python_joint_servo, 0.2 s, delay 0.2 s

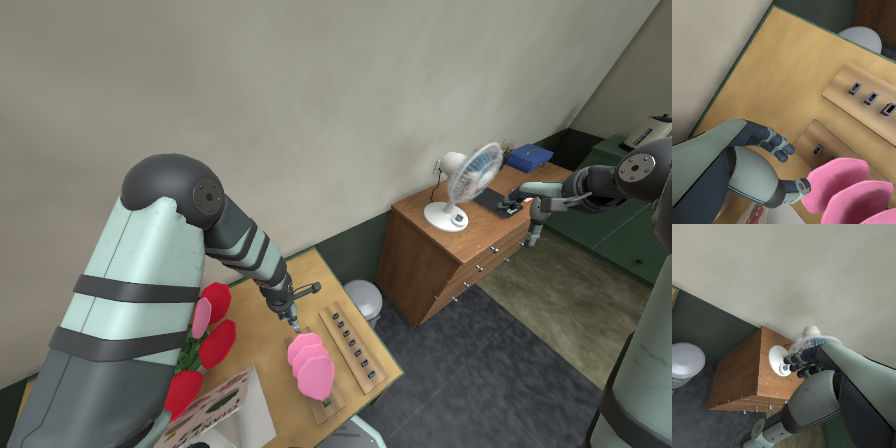R joints 161 -16 -55 114 -55 -20 -5, 454 -333 520, 0 0 -100, 100 0 0, 81, tips 13 -10 103, 18 89 104, 3 90 105, -11 90 102. L joints 126 -4 14 119 12 -5 42, 376 126 185, -48 -28 -83, -70 -45 55, 31, tips 13 -18 105, 20 -61 106, 6 -61 106, -9 -34 55. Torso joints 840. Base. Camera 136 2 826, 71 2 -71, 3 -100 0
right.servo_j([2.802, -0.275, -0.965, 1.990, -0.961, -0.349, -0.079])
right.gripper.move(0.081)
right.move_thumb(0.013, -0.010, 0.103)
right.move_index(0.018, 0.089, 0.104)
right.move_middle(0.003, 0.090, 0.105)
right.move_ring(-0.011, 0.090, 0.102)
left.servo_j([2.199, -0.071, 0.244, 2.082, 0.209, -0.090, 0.738])
left.gripper.move(0.031)
left.move_thumb(0.013, -0.018, 0.105)
left.move_index(0.020, -0.061, 0.106)
left.move_middle(0.006, -0.061, 0.106)
left.move_ring(-0.009, -0.034, 0.055)
torso.move(0.840)
base.move(0.000, 0.000, 0.000)

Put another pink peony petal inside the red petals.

left.servo_j([2.168, -0.090, 0.255, 2.094, 0.214, -0.048, 0.755])
left.gripper.move(0.020)
left.move_thumb(0.013, -0.024, 0.105)
left.move_index(0.020, -0.055, 0.106)
left.move_middle(0.006, -0.055, 0.106)
